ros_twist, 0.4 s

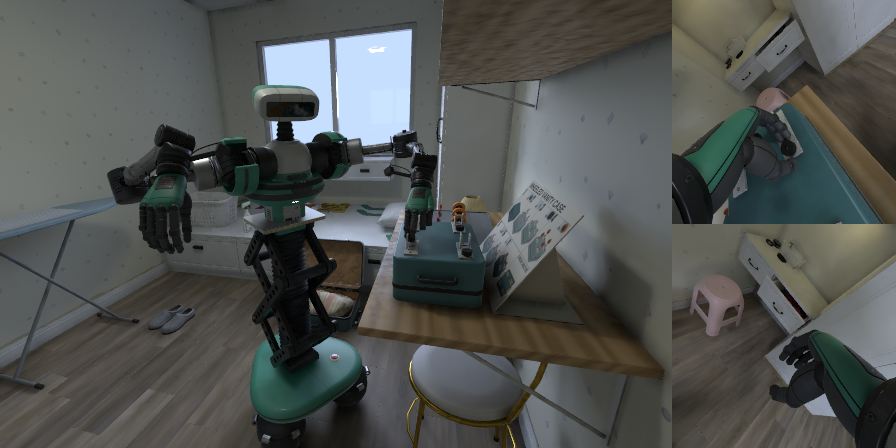R 423 -490 1116, 1 1 -100, 82 -57 0, 42, tips 15 18 125, 21 75 125, 4 76 125, -12 76 122, -28 78 109. L 552 87 1016, -1 0 -100, -52 85 0, 31, tips 15 -24 125, 23 -70 125, 8 -71 125, -10 -41 65, -22 -40 59. Base. Camera 1103 -625 1336, -75 59 -30, 63 78 -4

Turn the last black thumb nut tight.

right_twist: {linear: {x: -0.001, y: 0.000, z: 0.000}, angular: {x: 0.00, y: 0.00, z: 0.00}}
right_gripper: {position: 0.042}
right_thumb: {thumb_x: 0.000, thumb_y: 0.000, thumb_z: 0.000}
right_index: {index_x: 0.000, index_y: 0.000, index_z: 0.000}
right_middle: {middle_x: 0.000, middle_y: 0.000, middle_z: 0.000}
right_ring: {ring_x: 0.000, ring_y: 0.000, ring_z: 0.000}
right_little: {little_x: 0.000, little_y: 0.000, little_z: 0.000}
left_twist: {linear: {x: 0.000, y: -0.003, z: -0.001}, angular: {x: 0.01, y: 0.01, z: 1.55}}
left_gripper: {position: 0.031}
left_thumb: {thumb_x: 0.000, thumb_y: 0.000, thumb_z: 0.000}
left_index: {index_x: 0.000, index_y: 0.000, index_z: 0.000}
left_middle: {middle_x: -0.001, middle_y: 0.003, middle_z: 0.000}
left_ring: {ring_x: 0.000, ring_y: 0.000, ring_z: 0.000}
left_little: {little_x: 0.000, little_y: 0.000, little_z: 0.000}
cmd_vel: {linear: {x: -0.001, y: -0.001}, angular: {z: -0.001}}
